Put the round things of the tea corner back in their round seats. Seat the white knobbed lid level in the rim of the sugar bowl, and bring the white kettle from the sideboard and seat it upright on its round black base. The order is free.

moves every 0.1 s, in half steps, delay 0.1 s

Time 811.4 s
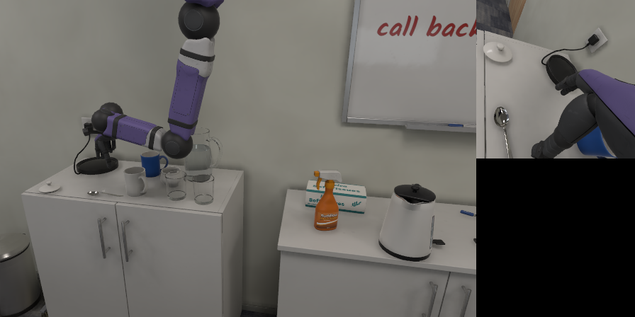C519 R371618569501600500441500581093t515492622i524602620m506603623r491531578l481532570e451582519

R412522504510482495500t500511500i500489502m500488500
R400526503508480497500t500512500i500488501m500488500
R396528501506480500500t500510500i500488501m500488500
R394524497502480504500t500507500i500489500m500490500
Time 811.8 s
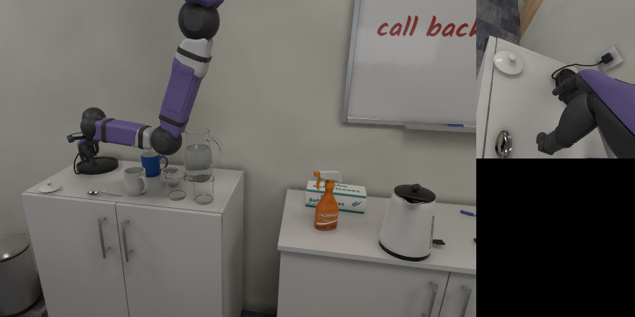C519 R354622571505600507432498573065t515507622i524587623m506587623r491531578l481532570e441580521

R396522493500480506500t500505500i500495500m500495500
R400520493495480508500t500505500i500497500m500497500
R406518492494482506500t500498500i500497500m500497500
R420516494492482503500t501511498i499490499m500490498r500499497l501499498
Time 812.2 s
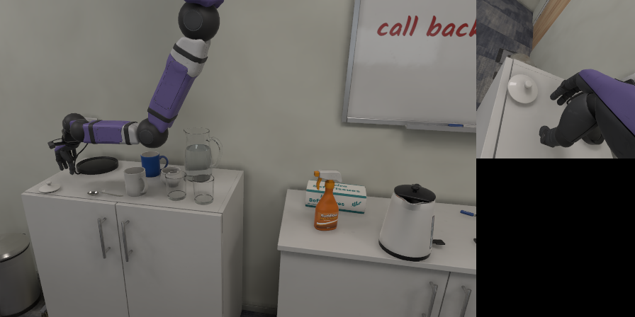C519 R332627570501600507422496563047t515516622i524578623m506578623r491531578l481532570e430574524

R432512495490482503500t500502500i500499500m500499500r500501500l501500500
R452510501490486501500t500500499i500501500m500501500r500501500
R468506500492490499500t499497500i500505500m500505500r500500501
R482504499m500502500
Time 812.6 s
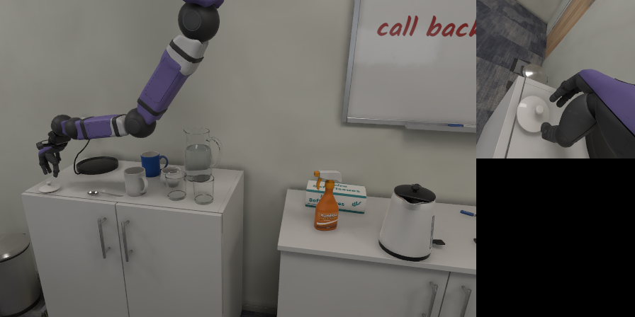C519 R317630569500600501416499554040t516519622i524574623m506574623r491532578l482532570e420568529

Ri500501500
hold
R500498502
hold
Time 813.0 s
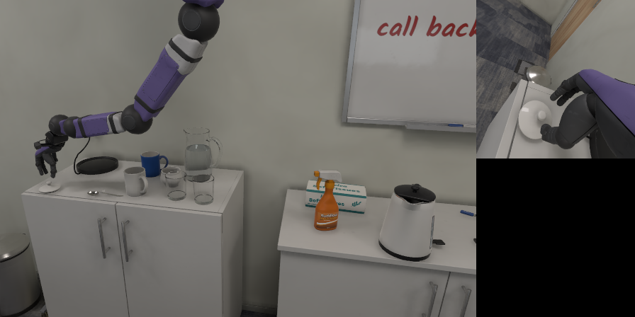C519 R315631568500600500414501552043t515518622i524576623m506576623r491531578l482532570e417566531

hold
R498512500t500503500i500499500m500499500
R498524498t501508499i500497500m500497499r500500497l501500499
R498534498t500501500i500501500m501500500r500500499l500500501
R498536498t500504500i500498500m500498500r500500499l501500500
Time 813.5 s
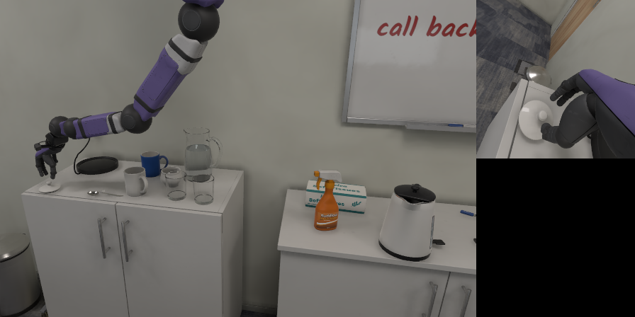C519 R315633568500600500414500552039t515521621i523575623m506575622r491531578l482532570e417565531

R498534500t499501501i500497500r500500501l500500501
R498526498t500502500i500499500m500499500
R500516498t501508498i500496499m500496499r500499497l501500498
Rt500501500i501500500m500500501r499500500l501501501
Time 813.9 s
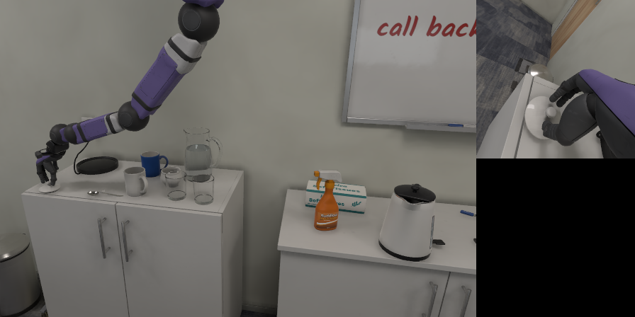C519 R315639568500600500414500552035t515524622i523573623m506573622r492531578l482532570e415564532

Rt500505499i500497500m500498500r500500499l501500500
Rt499499502i500500501m500499501r500501501l500501502
Rt500502501i500497500m500495500
Rt500502501i500496500
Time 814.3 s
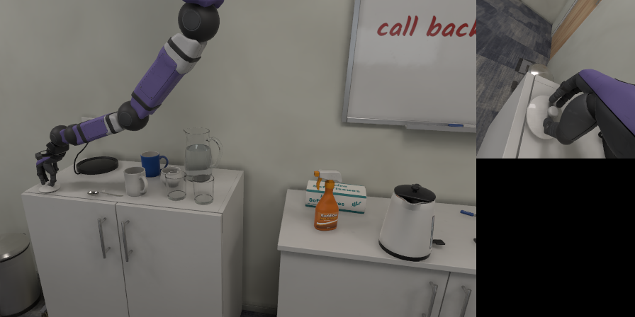C519 R315640568500600500414500552028t515528621i524571623m506571623r491531578l482532570e414563532

Rt500505500i500494500m500495500
Rm500495500
Rt500504500i500495500m500495500
Rt500504500i500494499m500495500
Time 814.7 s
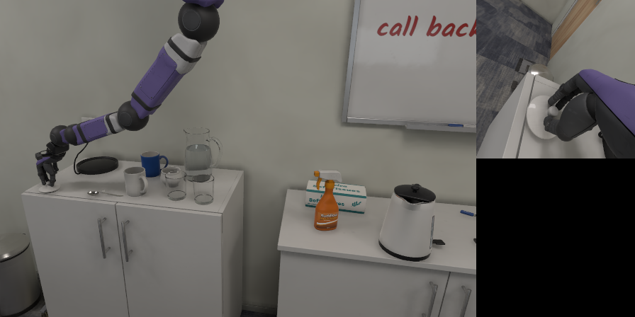C519 R315640568500600500414500552019t515532622i524566623m506565623r491532578l482533571e414563532

Rt500504500m500495500
Rt500499500i500499500m500500499
Rt500506498i499499500m500498499r500499499l501500499
Rt501512495i499496499m500495497r500499496l501499497
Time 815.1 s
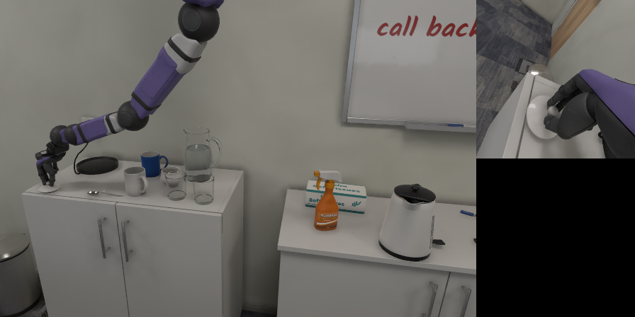C519 R315640568500600500414500552015t515532623i524562623m506562623r491532578l482533571e414563532

Rt501516493i499493498m500492497l502499496
Rt501514494r500499496l502499496
Rm499492497r500499496l502499496
Rt501513495r500499496l501499496
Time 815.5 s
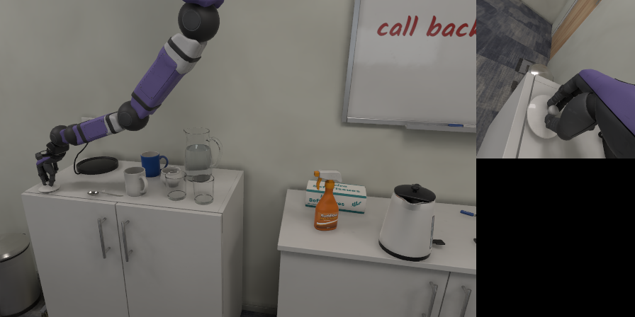C519 R315640568500600500414500552012t515535621i524562622m507562623r492531575l483531566e414563532

Rr500499496l501499496
Rr500499496l501499496
R500498500r500499496l501500497
R500492500r500499496l500500498e500490502
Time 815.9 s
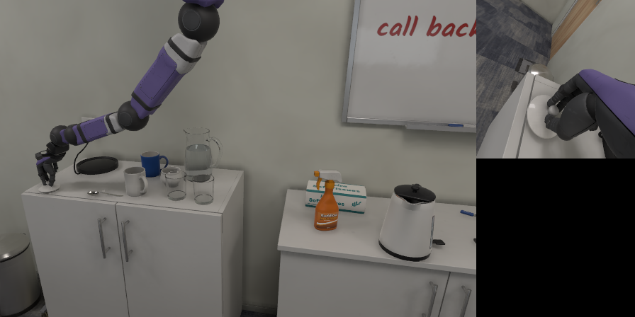C519 R315640568500600500414500552012t515535621i524561622m506562623r492529571l484530561e414563532

R500478500r500499496l500501498e500476502
R498462502e500462502
R498450502r500500496l500501499e502460500
R500444500e504462498
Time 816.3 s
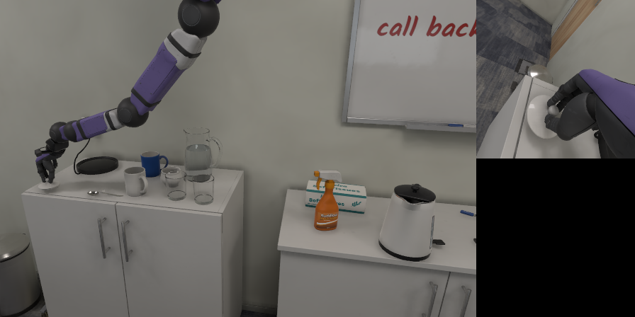C519 R315636568500600500414500552012t515535621i524561622m506562623r492528567l483531558e414559532

R500450498e504460498
R500458500e500458500
R500460500e500458502
R500458500e500458500
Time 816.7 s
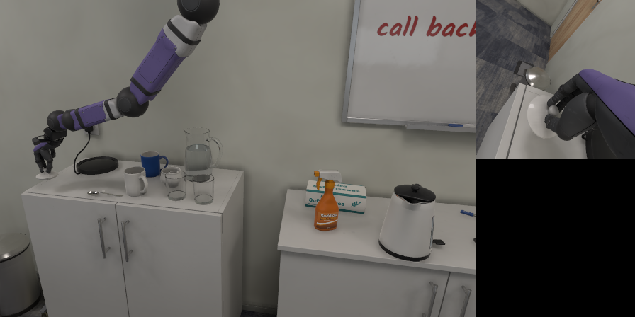C519 R315626568500600500414500552012t515535621i524561622m506562623r492528565l483531557e415551531

R500458500e500458500
R500458500e500458500
R500458500e500456502
R500460500e498454502
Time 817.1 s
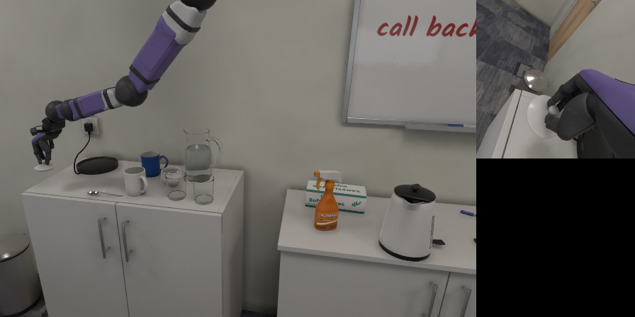C519 R315617568500600500414500552012t515535621i524561622m506562623r492528565l483531557e415542531

R500466500e496452502
R500480500e496464502
R500494500
hold
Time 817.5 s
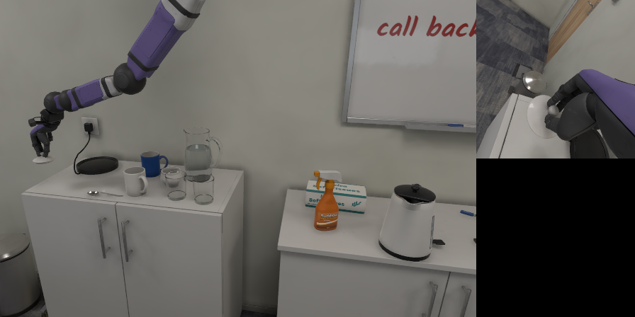C519 R315610568500600500414500552012t515535621i524561622m506562623r492528565l483531557e414533532

hold
hold
hold
R521502511500496500500
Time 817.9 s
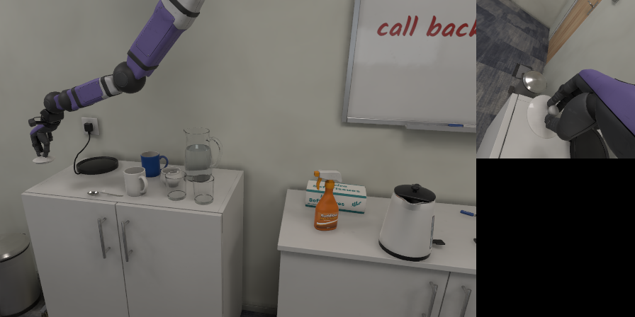C519 R315610568500600500414500552012t515535621i524561622m506562623r492528565l483531557e414533532

R547506521500494500500
R576510533500492500500
R588504534500492500500
R604502537500492500500
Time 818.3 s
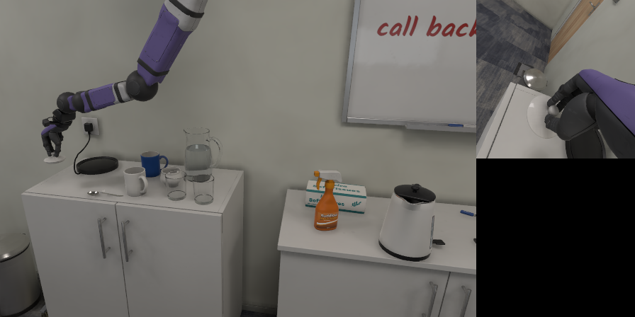C519 R325611573500600500412500548012t515535621i524561622m506562623r492528565l483531557e423539533

R610500534500494500500
R610496532500494500500
R610494526
R613494522
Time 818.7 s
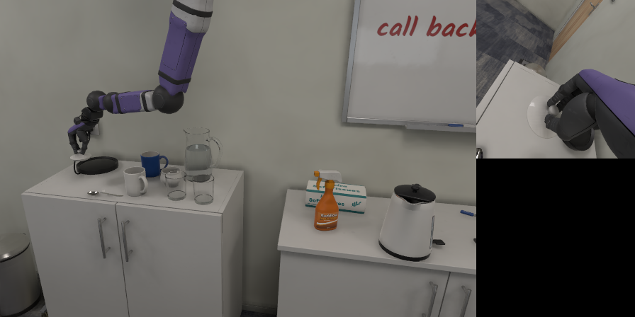C519 R348611579500600500410500544012t515535621i524561622m506562623r492528565l483531557e444549531

R613496518
R611494518500502500500
R613496514500504500500t500513496i498493498r500500498l501500500
R616498510500506498500
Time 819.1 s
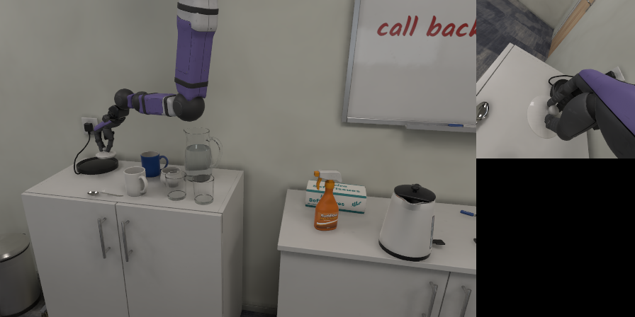C519 R371609583500600500410500544012t515535621i524561622m506562623r492528565l483531557e461553525

R614498510500508498500
R614498508500510500500
R614502506500512500500
R614506504498516498500
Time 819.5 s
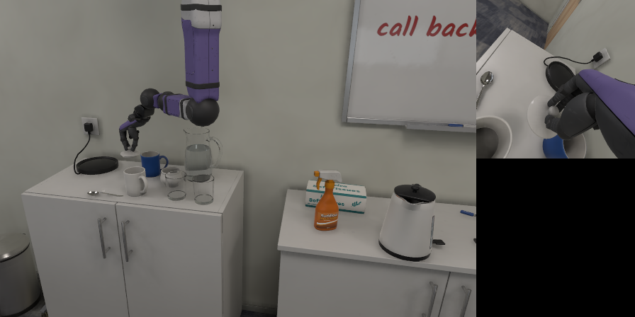C519 R395609585500600500413499550012t515534622i523561622m506561622r492528564l483531556e472554514

R612508504500518498500
R608512501500518500500
R600518499500518500500
R584520500500516498500
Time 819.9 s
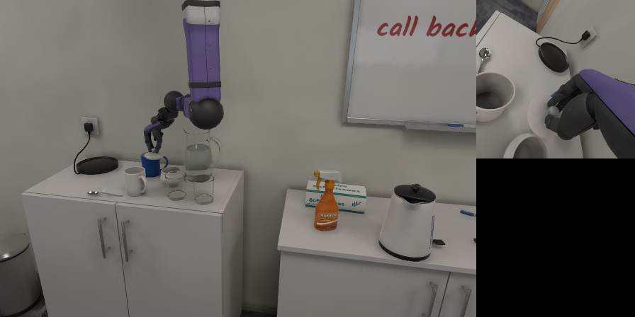C519 R418611585500600500420500560012t515534622i523561622m506561622r492528564l483531556e476553501

R570522497500514498500
R552518498500512500500
R536514498500508500500
R518508499500504498500
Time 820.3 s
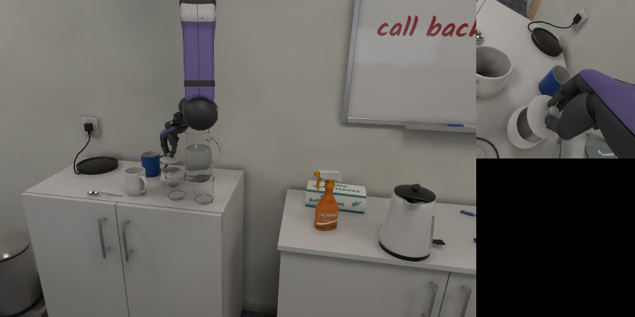C519 R432615584500600500426500568012t515534622i523561622m506561622r492528564l483531556e473552493

hold
hold
hold
R498506498
R496514496
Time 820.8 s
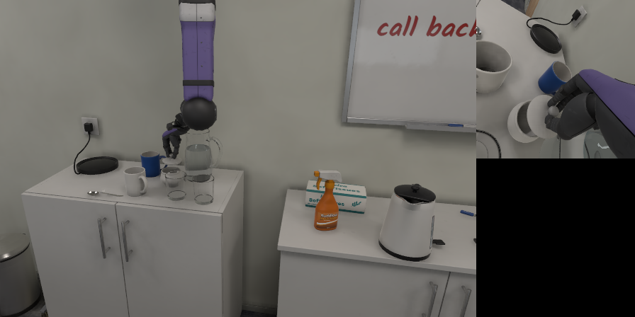C519 R433616584500600500427500569012t515534622i523561622m506561622r492528564l483531556e473551492

R495518492
R494518494
R496518496
R498518498
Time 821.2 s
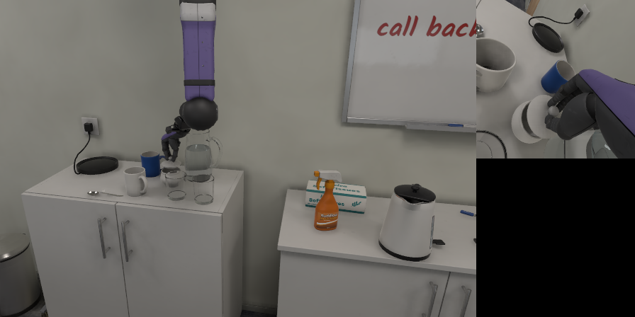C519 R432619583501600500427501568012t515534622i523561622m506561622r492528564l483531556e474551491

R500516498
R500516500
R500514502
R500512502
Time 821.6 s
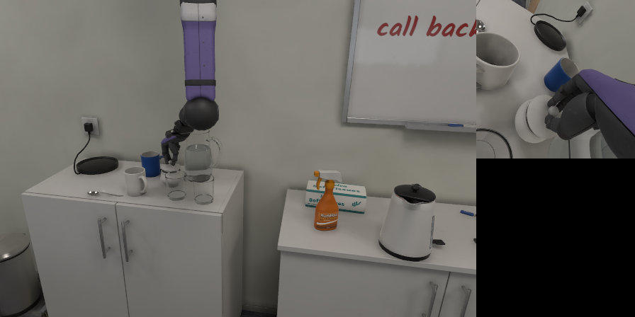C519 R432623582501600500427501568012t515534622i523561622m506561622r492528564l483531556e474551491

R500510500
R500508498
R500504500
hold
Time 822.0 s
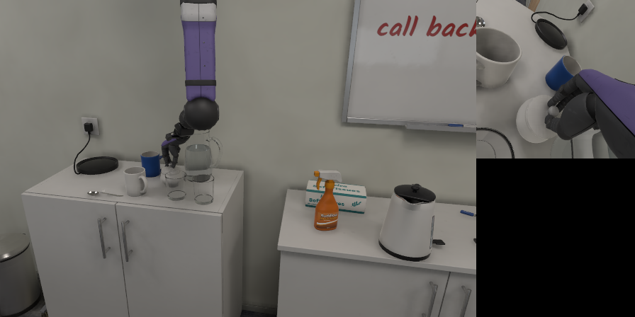C519 R432625582501600500427501568012t515534622i523561622m506561622r492528564l483531556e474551492

hold
Rt501510496i499495499m500495498
R500500500t500503499i500498500m500498499r500500499
Rt500499500i500501500m500501500r500500501
Rt500498500i500502500m500502500r499500500
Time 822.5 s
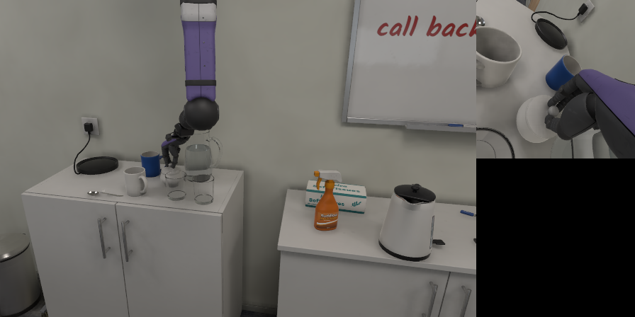C519 R432625583501600500427500568013t515534622i523562623m506562623r492528564l483531556e474551492

R500500500t500497500i500504500m500503500r500500499
Rt500496500i500504500m500504500r500500499
Rt500494500i500506500m500505500r500501505l500500506
Rt500495500i500503500l499500505
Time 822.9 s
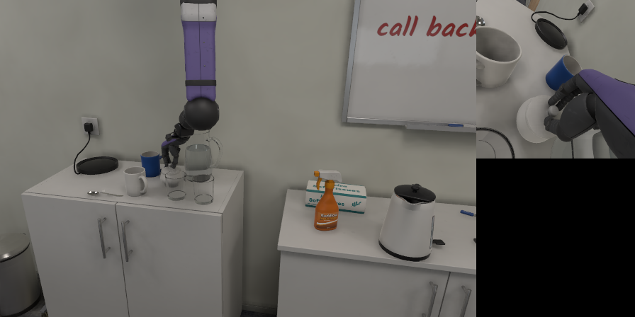C519 R432625583501600500427500569020t515531622i523566623m506565623r492528565l483531556e474551492

Rl499501509
Rr499502506l500500504
R500498500t500496500i500504500m500504500l500500506
R500488500t500495500i500505500m500505500r499502504l500500505
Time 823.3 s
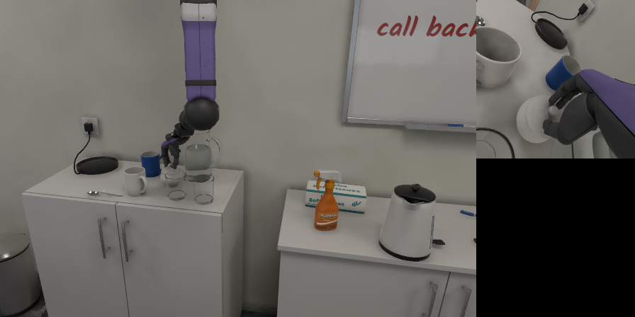C519 R432625583501600500427500569028t515526622i523569623m506569623r492530572l482531564e474551492

R500476500r500501503
R502466498t500494500i500506500m500505500r500500502
R505458492498504502500l500501502
R516448473494514506500r500500501
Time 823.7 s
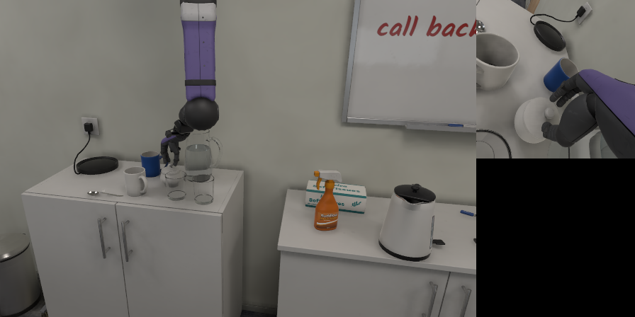C519 R432621582501600500427500568039t515521622i523575623m506575623r491531577l482531569e474551491

R529442452489524507500l500501502
R548450443488532505500
R564462450490536501500
R579476465492540497500
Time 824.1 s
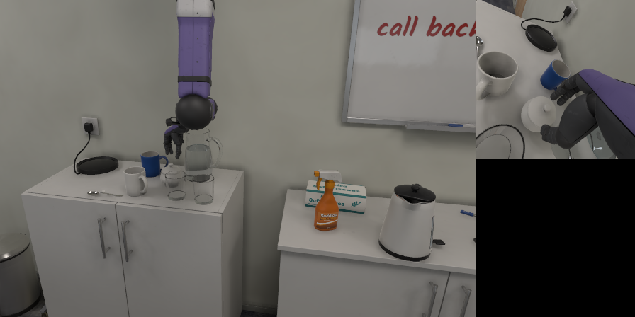C519 R438610574496600495438502579045t514518622i523578623m506577623r491532578l482532570e469548481

R588488476494540494500
R597498489497540492500
R603504493497540488500
R606506497497540488500
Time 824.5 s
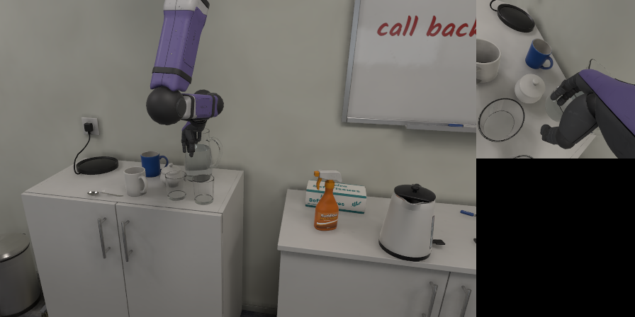C519 R455606568497600492463506593045t514517622i523578623m506577623r491532578l482532570e451543475

R608506497497538488500
R610504502499540486500
R614502500499540486500
R615500496499540488500
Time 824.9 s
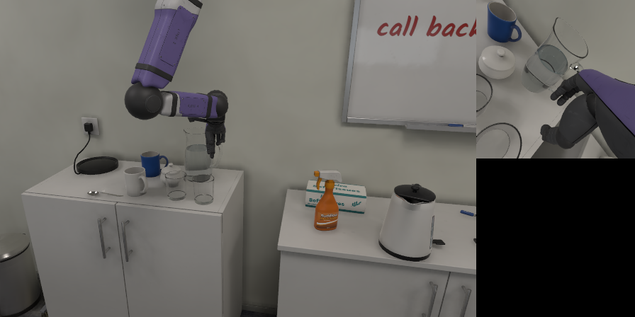C519 R477607568502600490492510599045t515517622i523578623m506577623r491532578l482532570e437542483

R618496498501540488500
R619492494501540488500
R619488492503540490500
R619482490505540490500
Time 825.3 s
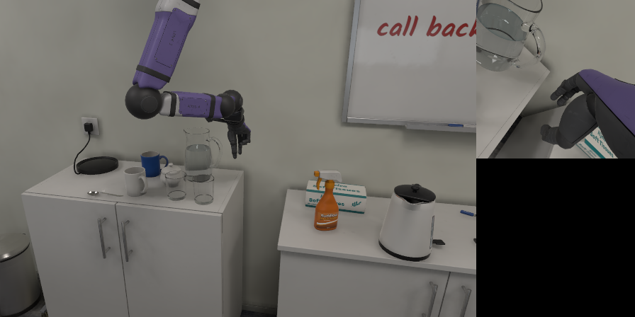C519 R500607567506599489521509597045t515517622i523578623m506577623r491532578l482532570e435544493

R619478488507540490500
R617476484507538490500
R618472482509538491500
R614468478509540491500
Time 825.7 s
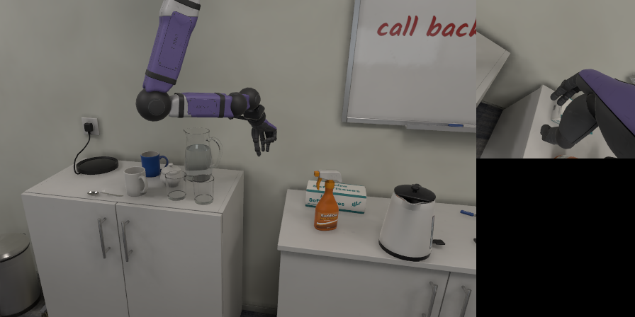C519 R524603565509599491548503588045t515517622i523578623m506577623r491532578l482532570e440548503

R610466474509540491500
R610464472507538490500
R610464468507538490500
R609464465507540492500
